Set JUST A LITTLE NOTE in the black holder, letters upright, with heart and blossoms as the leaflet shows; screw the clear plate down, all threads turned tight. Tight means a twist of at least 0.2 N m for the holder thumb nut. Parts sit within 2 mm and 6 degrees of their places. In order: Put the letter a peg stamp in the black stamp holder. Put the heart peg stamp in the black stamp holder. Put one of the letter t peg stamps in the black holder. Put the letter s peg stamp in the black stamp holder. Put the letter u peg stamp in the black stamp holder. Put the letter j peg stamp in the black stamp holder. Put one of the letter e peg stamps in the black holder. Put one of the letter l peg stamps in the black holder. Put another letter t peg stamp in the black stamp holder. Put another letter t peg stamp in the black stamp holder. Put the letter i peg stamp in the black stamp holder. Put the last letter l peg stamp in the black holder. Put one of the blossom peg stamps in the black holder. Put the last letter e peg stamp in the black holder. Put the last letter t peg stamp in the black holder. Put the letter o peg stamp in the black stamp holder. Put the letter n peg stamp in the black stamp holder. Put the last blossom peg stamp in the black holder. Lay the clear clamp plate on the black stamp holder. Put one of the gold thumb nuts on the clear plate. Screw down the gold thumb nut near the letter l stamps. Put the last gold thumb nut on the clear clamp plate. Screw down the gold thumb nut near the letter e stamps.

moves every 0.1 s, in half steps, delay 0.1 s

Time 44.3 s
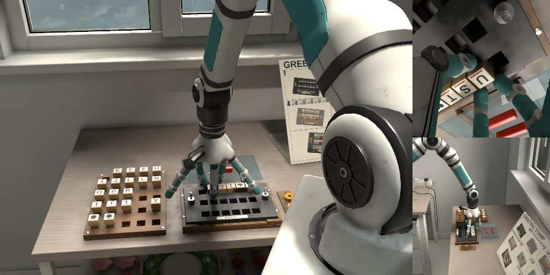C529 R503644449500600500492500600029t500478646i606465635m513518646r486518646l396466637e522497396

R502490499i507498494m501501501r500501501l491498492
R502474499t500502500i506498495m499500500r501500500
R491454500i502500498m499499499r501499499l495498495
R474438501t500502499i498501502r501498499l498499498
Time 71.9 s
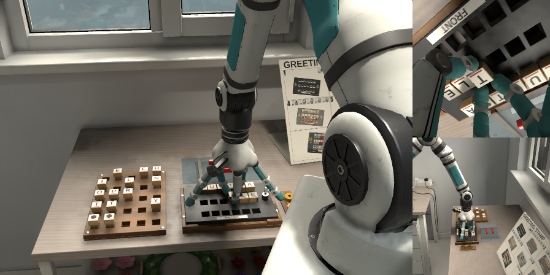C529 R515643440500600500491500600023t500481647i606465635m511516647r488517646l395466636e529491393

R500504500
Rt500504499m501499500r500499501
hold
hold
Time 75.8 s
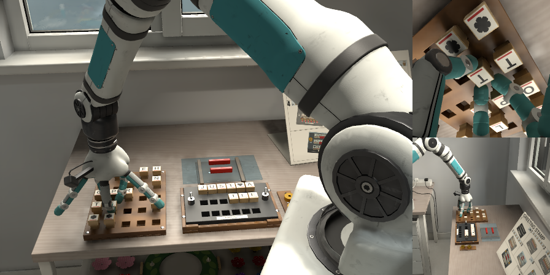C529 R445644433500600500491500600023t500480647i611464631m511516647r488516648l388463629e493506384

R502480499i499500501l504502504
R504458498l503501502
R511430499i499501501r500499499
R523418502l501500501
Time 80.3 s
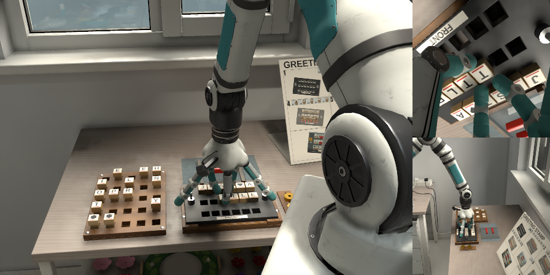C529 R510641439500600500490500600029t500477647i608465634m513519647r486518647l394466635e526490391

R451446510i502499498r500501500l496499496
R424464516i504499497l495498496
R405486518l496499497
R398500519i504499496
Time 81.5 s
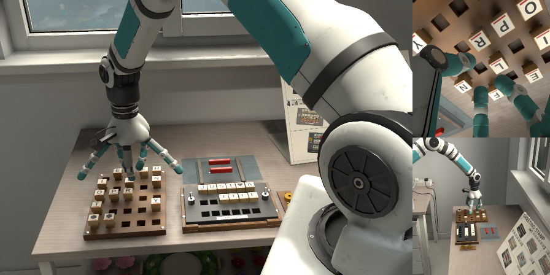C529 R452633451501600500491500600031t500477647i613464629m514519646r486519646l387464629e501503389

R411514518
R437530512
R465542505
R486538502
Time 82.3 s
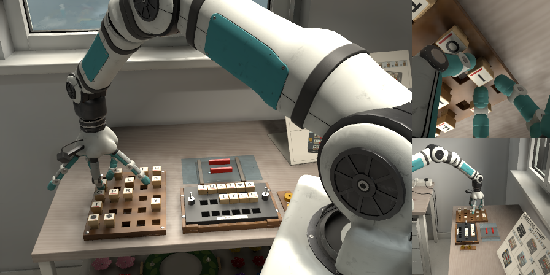C529 R434644455500600500490500600031t500477647i613464629m514519646r486519646l387464629e490523392

hold
R504500498t500503500m498498500r502498500
Rt500505500m498497500r503497500
R502500499t500505500m498497500
Rt500505500m498496500r503497500
Rt500500499m497496500r499500500
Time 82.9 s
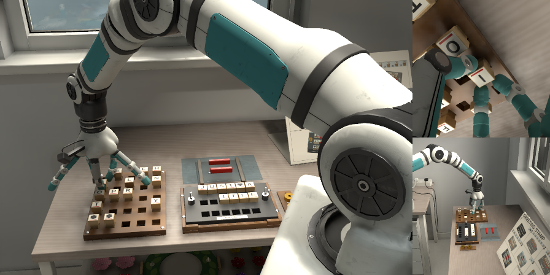C529 R434644454500600500490500600025t500480647i613464629m513517646r488517646l387464629e490523392

R502496499t500502498m499499499r501498499l501500501
R502482499i497501503l503501503
R504460498t500504499i496501504l505501504
R508434498i495501504l505501504
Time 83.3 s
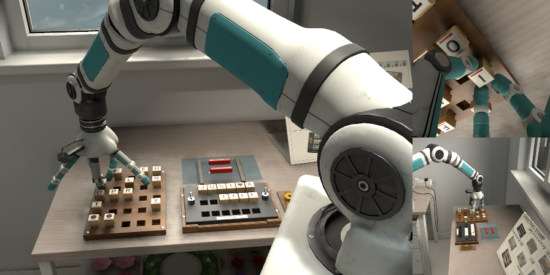C529 R434643455500600500490500600023t500481646i612464630m511516646r488516646l388464630e490522392

R518420496l504501503
R549436488
R583466479t500502499i498501501m500498499l502501502
R600486477
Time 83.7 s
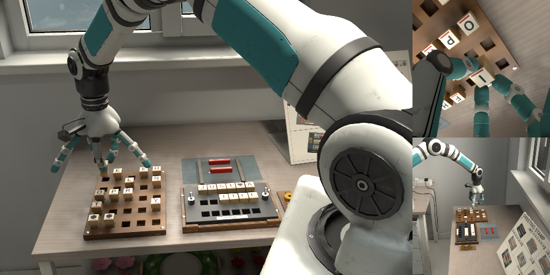C529 R439629453500600500490500600023t500482647i607465634m512517646r489517646l393465634e495510389

R604494477
R605498475
R605500475
R603498476
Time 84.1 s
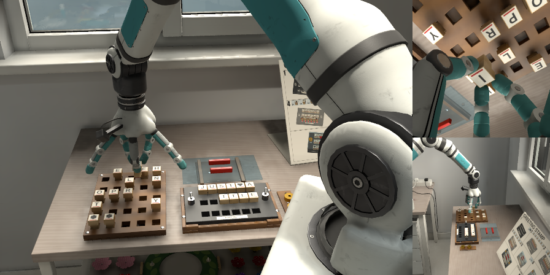C529 R458627449500600500490500600023t500481647i605466635m512516646r489517646l394466635e506496387

R603498476
R603498476
R603500476
R602502476
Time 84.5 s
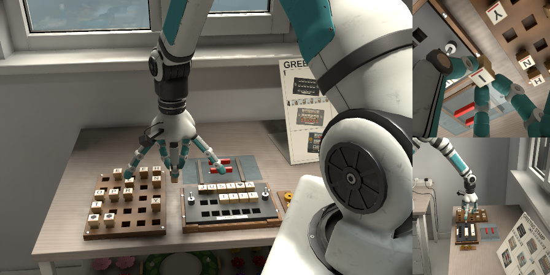C529 R484627443499600500490500600023t500481647i605466635m512516646r489517646l394466635e516488384

R592510479
R563528484
R535544490m500499500r500497499
R514542496
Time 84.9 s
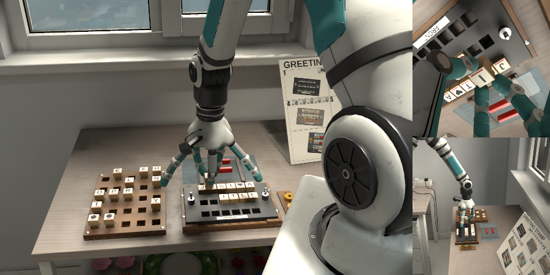C529 R501629439499600500490500600023t500481647i605466635m512516646r489517646l394466635e525485384

R504530498
R499514498
hold
hold
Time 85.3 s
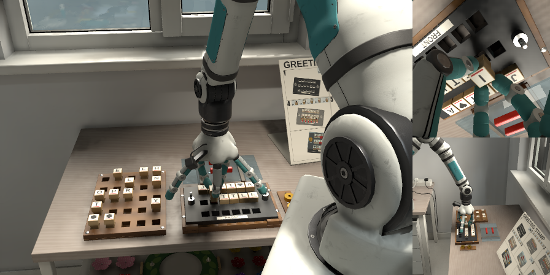C529 R504638439500600500490500600023t500481647i605466635m512517646r488516646l394466635e524489388

R502498499
hold
R503500496500502500500
R503502496500504500500
R503506496
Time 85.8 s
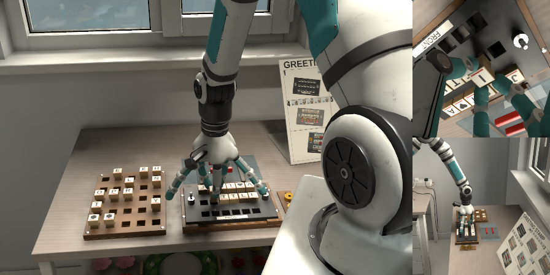C529 R504638438500600500491500600023t500481647i605466635m512517646r488516646l394466635e524489388

R502508499
R500514500501498502500
R500520500501496502500
R500522500
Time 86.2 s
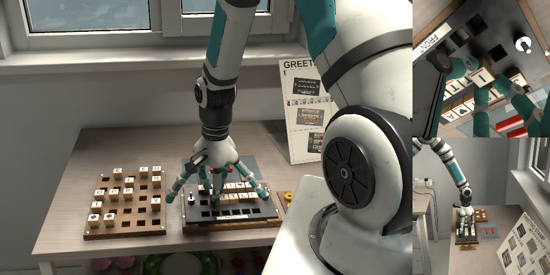C529 R504641438499600500491500600023t500481647i605466635m512517646r488516646l394466635e523490390

R500516500
R501508497
R501504497
hold
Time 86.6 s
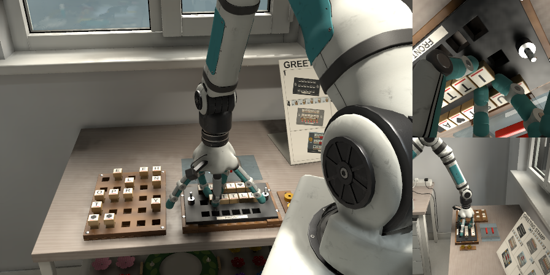C529 R504644439499600500490500600023t500481647i605466635m512516646r488516646l394466635e522493392

hold
R501500497m499500500r501499499
R502500495t500501500m499500500r500499500
R502498495t500499500m501500500r499500500
Rm501500500r499500500
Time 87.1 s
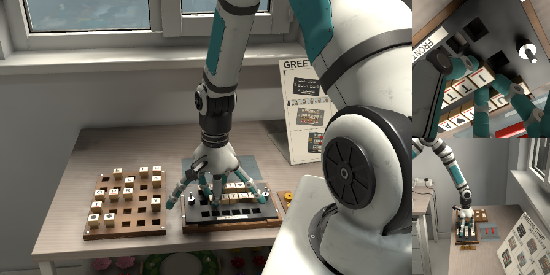C529 R504644438499600500490500600023t500481647i605466635m512517646r488516646l394466635e522493392

R501496497t500499500m501500500r499500500
R501490497t500498500m501501500r499501500
R502476499t500497500m502502500r498502500
R498460501m502502499
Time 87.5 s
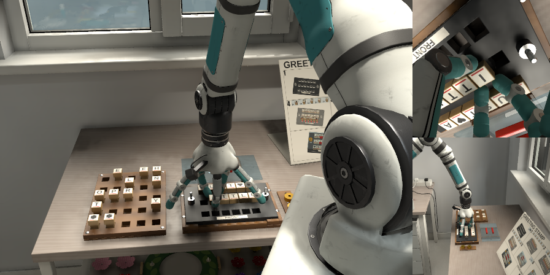C529 R504643438500600500490500600027t500480647i605466635m513518647r487518647l394466635e523492391

R475448507t500498500i501500499l499500499
R450446515i504499497m501500500l496499497
R423466525i505498497m500500501l494498495
R406488531
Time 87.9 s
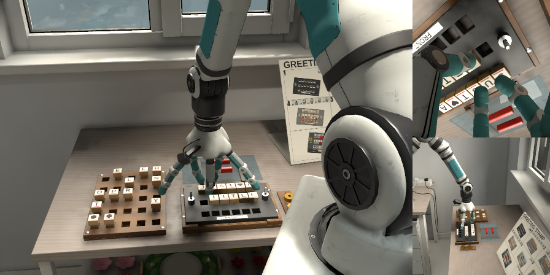C529 R499634440499600500490500600031t500477647i606466634m514519646r486519647l393465634e522487386

R399500534i503499497l497499497
R399502534500500500500
R401502534i502499498
R401502534
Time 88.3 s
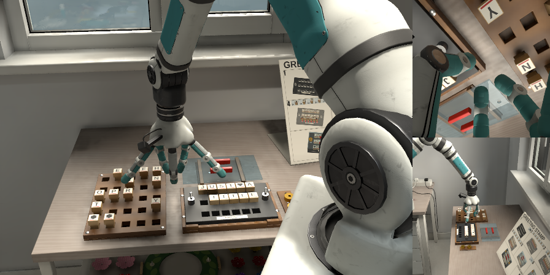C529 R477633447500600500490500600031t500477647i610464632m514519647r486519647l388464630e512494389

R404506532
R412514528
R434530520
R461542512
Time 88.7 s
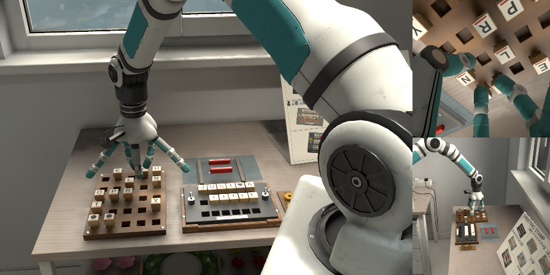C529 R456635455501600499490501600031t500477647i613463629m514519647r486519647l388464630e502506392

R486540504
R498528501
R502514499
hold
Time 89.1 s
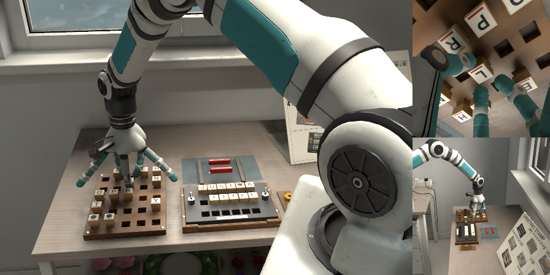C529 R451643456500600500490500600031t500477647i613463629m514519647r486519647l388464630e498514394

hold
hold
Rt500503500m499498500r501498500
R500500500t500506500m497496500r503496500
Rm497496500r503496500
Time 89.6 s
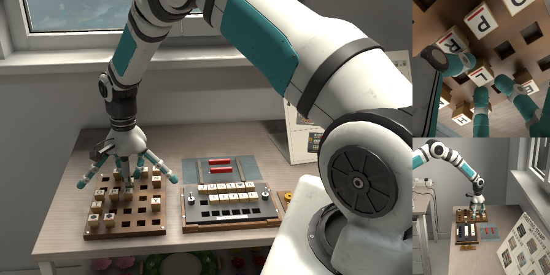C529 R451644456500600500490500600031t500477647i613463629m514519647r486519647l388464630e498515394

R501498497t500504500m497496500r503496500
Rt500503498i499500500m499498499r501498499
R501496497i498501502l503501503
R502480499i498501502l504501504
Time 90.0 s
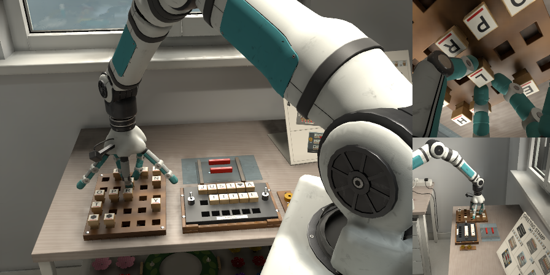C529 R451644456500600500490500600023t500481648i612463630m512516647r488516647l388464630e498515394

R502458499i499501501l505501504
R507432497
R520420491
R552438480l501501501
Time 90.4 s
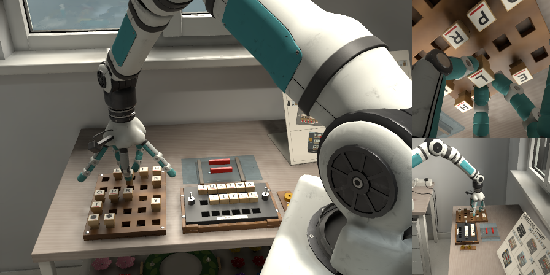C529 R451636456500600500490500600023t500481647i608465634m512516647r488516647l393465634e499509392

R584468467
R599488462
R603496460
R603498460
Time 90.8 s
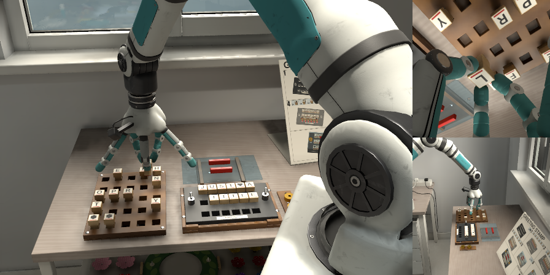C529 R467627450499600500490500600023t500481647i607465635m512516647r488516647l394466635e508495387

R601498461
R599502462
R591510464
R565528474
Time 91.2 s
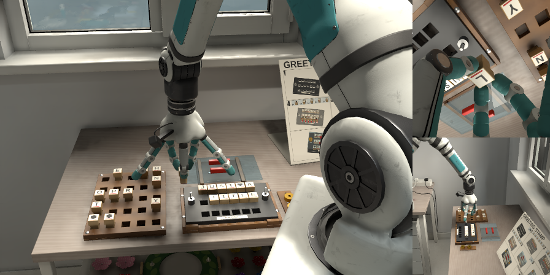C529 R489627442499600500490500600023t500481647i607465635m512516647r488516647l394466635e519486384

R535544486
R514544493
R505532497
R502514499
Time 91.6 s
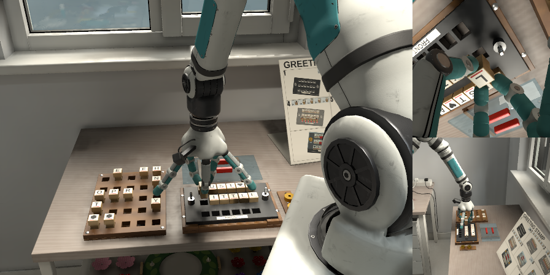C529 R498636438500600500490500600023t500481647i607465635m512516647r488516647l394466635e521488387

hold
hold
R499500498500502500500
R499502498500504500500
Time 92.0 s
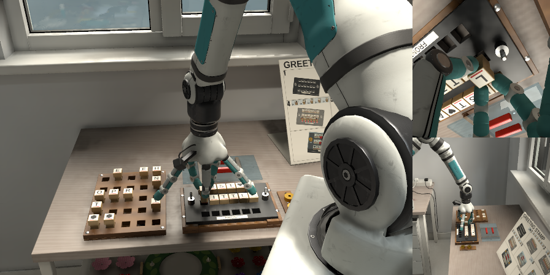C529 R498638438500600500491500600023t500481647i607465635m512516647r488516647l394466635e521489388

R499504498
R501508497
R501516497500498500500
R501522497500496500500
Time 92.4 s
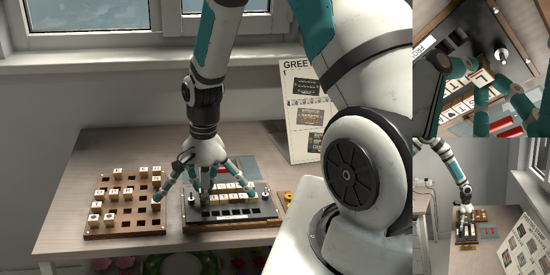C529 R498640438500600500492500600023t500481647i607465635m512516647r488516647l394466635e520490389

R501520497
R501516497
R503510496
hold
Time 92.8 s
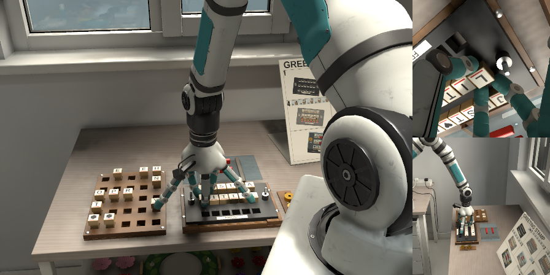C529 R498644438500600500490500600023t500481647i607465635m512516647r488516647l394466635e519493391

R501500497
hold
hold
R503500496t500501499i501499499m500498499r500499499
R502498495t500501500i501500500m500499500r500499500
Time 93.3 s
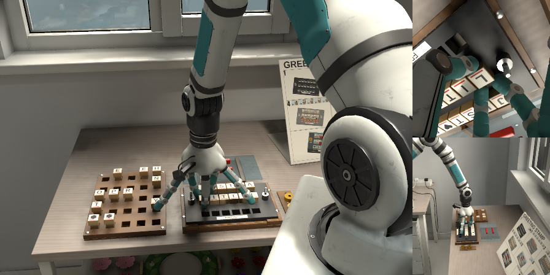C529 R498644438500600500490500600023t500481647i607465635m512516647r488516647l394466635e519493391

Rt500499500m500501500r499500500
R501496497r499500500
R501494497t500499500i499500501m501501500r499501500
R501490497t500498500i500499500
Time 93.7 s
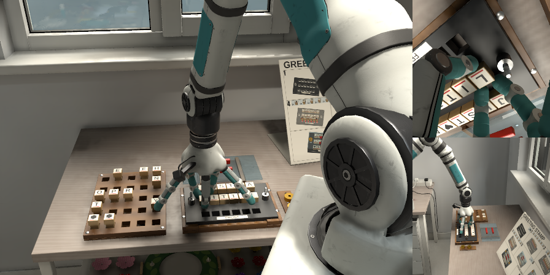C529 R498644437500600500490500600025t500480647i607466634m512518647r488517647l394466635e519493391

R501478497t500497500i500500501m502502500r498502500
R498462496
R478448491t500498500i501500499m501501500l499500499
R450446484i504499497l496499497
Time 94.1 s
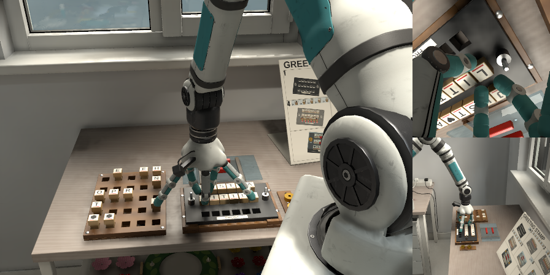C529 R498640437500600500490500600030t500478647i606466635m513519647r486519647l394466635e520490388

R425464476i505498496r500499500l495498496
R409486470i504499496m500499500l496498496
R401500469l498499497
R399502468i502499498l498499498
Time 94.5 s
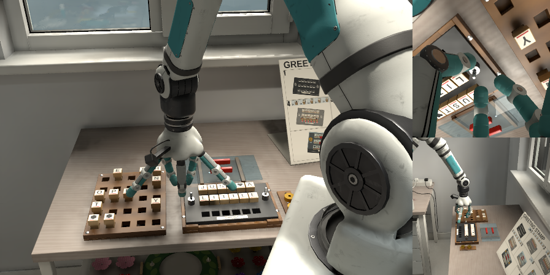C529 R483632432500600500490500600031t500477647i611464631m514520647r486519647l389464631e514487382

R401502467
R403504468
R406508469
R413514470
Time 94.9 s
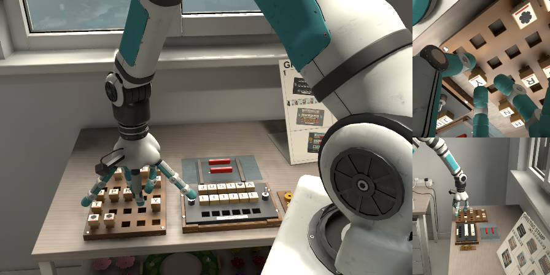C529 R460633426501600500490500600031t500477647i612464630m514519647r486519647l388464630e503491378

R437528479
R464542490
R487540495
R499528498
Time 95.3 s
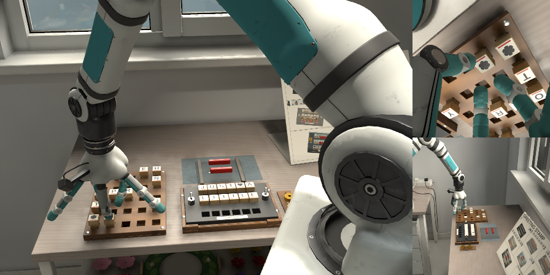C529 R447638421501600500490500600031t500477647i612463630m514519647r486519647l388463630e494498378

R502514499
hold
hold
hold
R503500501t500504500m498496500r503497500
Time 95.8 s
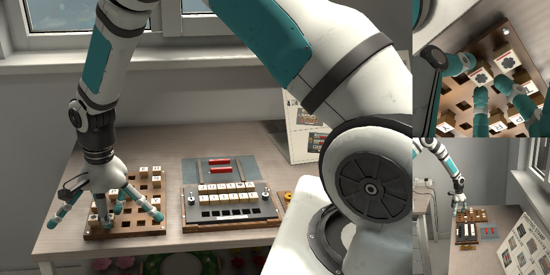C529 R445644421500600500490500600031t500477647i612463630m514519647r486519647l387463629e492501379

R503502501t500505500m497495500r504496500
Rt500505500m496495500r504496500
Rt500502499m498498499r501498499
Ri499501501m499498498l501501501
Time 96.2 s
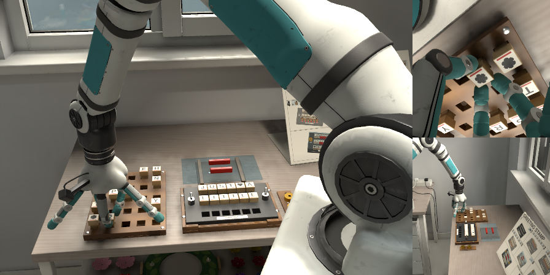C529 R446644421500600500490500600023t500480647i612463630m511516648r489516647l387463629e492501379

R503496501i498501502l502501502
R503480501i497501502m500499499l503501502
R502460499t500502499
R506436499
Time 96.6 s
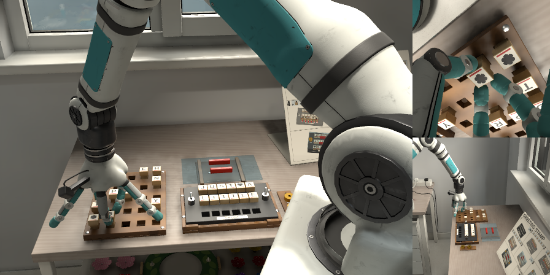C529 R446641421500600500490500600023t500480647i608465633m511515647r488516647l392465633e493500379

R520422500
R552438507
R585466511
R603486511
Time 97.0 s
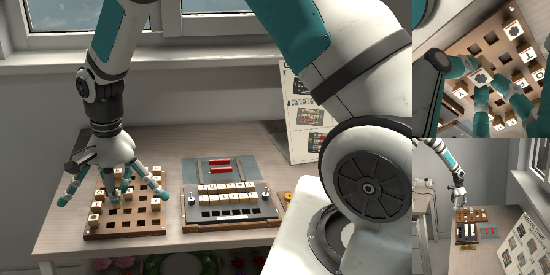C529 R451629422500600500490500600023t500480646i605466636m511516647r488516647l395466636e500490375

R607496511
R607500511
R604498510
R604498510
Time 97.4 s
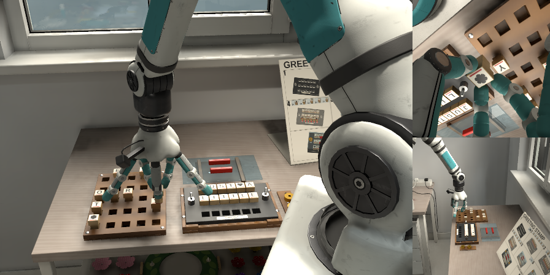C529 R473627424499600500490500600023t500480646i605466636m511516647r488516647l395466636e511484376

R605500512
R607500511
R606498510
R606498510
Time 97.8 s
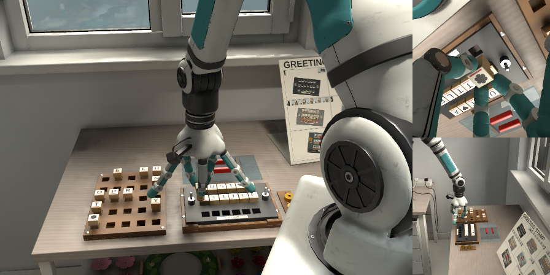C529 R496627427499600500490500600023t500480646i605466636m511516647r488516647l395466636e522480377

R604500510
R603502511
R593510509
R565528507
